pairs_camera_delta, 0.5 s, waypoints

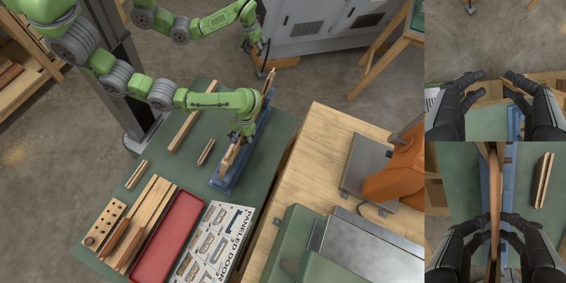R 120 -10 917, 5 47 88, -89 -37 25, 9, tips 18 -12 145, 18 13 145, -18 12 146, -18 -13 145. L 216 -461 1105, 33 31 89, 83 36 -43, 34, tips 19 25 146, 18 -25 146, -18 -26 147, -18 25 147. Base. Camera 972, 1 -42 -91

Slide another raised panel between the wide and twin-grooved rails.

R: position x=+0 y=-1 z=-2 rotation rx=-0.1 ry=-0.1 rz=+0.0 grip=+5 thumb thumb_x=+0 thumb_y=-3 thumb_z=+0 index index_x=+0 index_y=+3 index_z=+0 middle middle_x=+0 middle_y=+3 middle_z=+0 ring ring_x=+0 ring_y=-3 ring_z=+0 | L: position x=+0 y=+0 z=+0 grip=-1 thumb thumb_x=+0 thumb_y=+0 thumb_z=+0 index index_x=+0 index_y=+0 index_z=+0 middle middle_x=+0 middle_y=+0 middle_z=+0 | base forward=+0 left=+0 turn_left=+0.0
